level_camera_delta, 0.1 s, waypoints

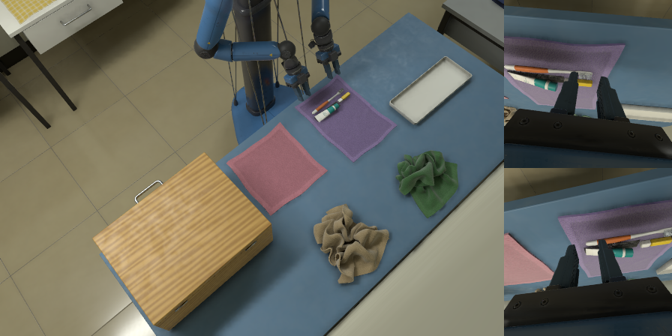R 118 1534 1074, 33 86 -38, 76 0 65, 31. L 252 1533 1182, 29 87 -41, 83 -2 55, 31. Base. Camera 2425, -6 90 43, 100 7 0

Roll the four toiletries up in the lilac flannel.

R500499500500500500500 L500501505499488502500 B500500500
